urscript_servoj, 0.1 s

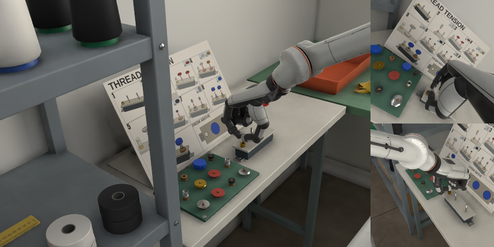R joints 0 -13 133 -2 23 -11, 538 27 58, 4 0 -100, 100 4 4, 0, tips 24 50 155, 26 80 157, 9 63 94, -14 59 84, -30 57 77. Torso joints 304. Base. Camera -41 831 656, 62 -62 -48, -72 -69 -5
servoj([-0.0006, -0.2183, 2.3202, -0.0353, 0.4091, -0.1958])
rq_move(255)
set_thumb([0.024, 0.050, 0.155])
set_index([0.026, 0.080, 0.157])
set_middle([0.009, 0.063, 0.094])
set_ring([-0.014, 0.059, 0.084])
set_little([-0.030, 0.057, 0.077])
set_torso([0.304])
set_base([0.000, 0.000, 0.0000])

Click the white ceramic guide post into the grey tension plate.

servoj([-0.0056, -0.2087, 2.3199, -0.0392, 0.3982, -0.1826])
rq_move(254)
set_thumb([0.025, 0.053, 0.154])
set_index([0.027, 0.075, 0.155])
set_ring([-0.014, 0.060, 0.084])
